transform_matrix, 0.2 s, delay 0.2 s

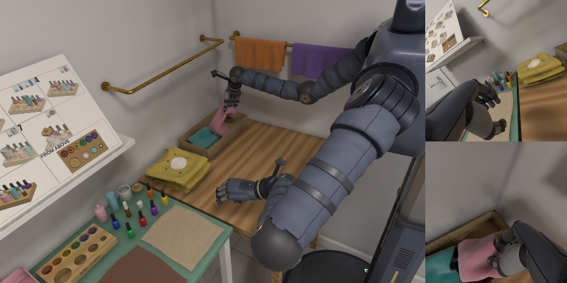R 699 -316 148, 19 28 -94, 36 -91 -20, 0, tips 15 33 124, 21 49 125, 3 47 125, -13 47 122, -27 49 109. L 425 207 133, 45 -7 -89, -88 -23 -42, 32, tips 15 -24 124, 21 -70 126, 4 -70 125, -13 -71 122, -28 -73 109. Base. Camera 95 819 858, 43 -70 -58, -88 -47 -8
right matrix: 0.913 0.362 0.189 0.699 0.303 -0.911 0.280 -0.316 0.273 -0.199 -0.941 0.148; gripper: 0.000; thumb: 0.015 0.033 0.124; index: 0.021 0.049 0.125; middle: 0.003 0.047 0.125; ring: -0.013 0.047 0.122; little: -0.027 0.049 0.109
left matrix: 0.177 -0.876 0.449 0.425 -0.971 -0.231 -0.068 0.207 0.163 -0.423 -0.891 0.133; gripper: 0.032; thumb: 0.015 -0.024 0.124; index: 0.021 -0.070 0.126; middle: 0.004 -0.070 0.125; ring: -0.013 -0.071 0.122; little: -0.028 -0.073 0.109
base: 0.000 0.000 0.000

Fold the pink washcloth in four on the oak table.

right matrix: 0.906 0.367 0.212 0.699 0.295 -0.905 0.306 -0.314 0.304 -0.215 -0.928 0.156; thumb: 0.021 0.076 0.102; index: 0.018 0.025 0.113; middle: 0.005 0.035 0.119
left matrix: 0.177 -0.876 0.449 0.426 -0.971 -0.231 -0.068 0.207 0.163 -0.423 -0.891 0.133; thumb: 0.015 -0.023 0.125; index: 0.021 -0.071 0.126; middle: 0.004 -0.071 0.126; ring: -0.013 -0.070 0.121
